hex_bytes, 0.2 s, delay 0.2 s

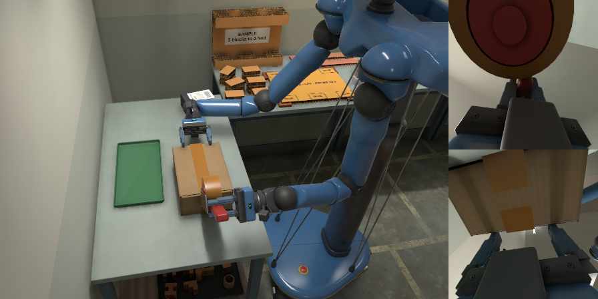R -80 930 1094, 15 3 -99, 99 0 15, 94. L -9 842 692, -98 0 -20, 12 82 -57, 26. Base. Camera 1048, 2 66 75, 100 -3 0

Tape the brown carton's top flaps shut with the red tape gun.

8008008008008008000008397358088057F5922FFF800800800
